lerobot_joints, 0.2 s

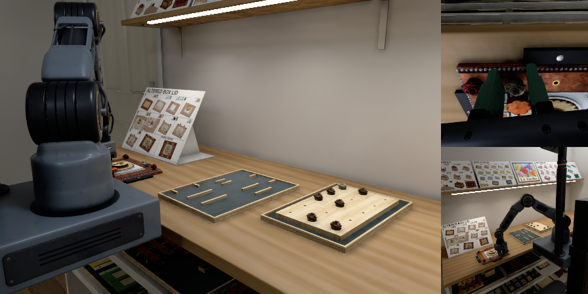R joints -60 48 94 0 37 51, 305 425 829, 0 0 -100, -16 99 0, 30. Torso joints 517. Base. Camera -180 -663 1165, 66 71 -22, 73 -68 -1
{"j1.pos": -60.1, "j2.pos": 48.5, "j3.pos": 94.1, "j4.pos": -0.4, "j5.pos": 37.5, "j6.pos": 51.0, "grip.pos": 32, "t1.pos": 517.4, "forward.pos": 0.0, "left.pos": 0.0, "turn_left.pos": 0.0}

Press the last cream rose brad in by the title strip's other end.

{"j1.pos": -60.1, "j2.pos": 47.0, "j3.pos": 94.8, "j4.pos": -0.3, "j5.pos": 38.3, "j6.pos": 51.0, "grip.pos": 32, "t1.pos": 517.6, "forward.pos": -0.1, "left.pos": 0.0, "turn_left.pos": 0.0}
